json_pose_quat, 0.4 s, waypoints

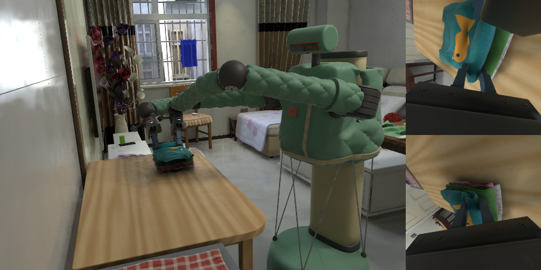R 733 -362 86, 6 63 -77, -24 -74 -63, 27. L 632 -336 87, 27 58 -77, -16 -76 -63, 28. Camera 1297 999 493, -50 -83 -24, -85 53 -5
{"right": {"position": [0.733, -0.362, 0.086], "rotation": [0.338, -0.933, 0.122, 0.015], "gripper": 0.027}, "left": {"position": [0.632, -0.336, 0.087], "rotation": [0.324, -0.932, 0.122, -0.104], "gripper": 0.028}}

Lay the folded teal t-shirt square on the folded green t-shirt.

{"right": {"position": [0.732, -0.364, 0.086], "rotation": [0.339, -0.933, 0.122, 0.014], "gripper": 0.028}, "left": {"position": [0.631, -0.338, 0.086], "rotation": [0.325, -0.932, 0.122, -0.104]}}
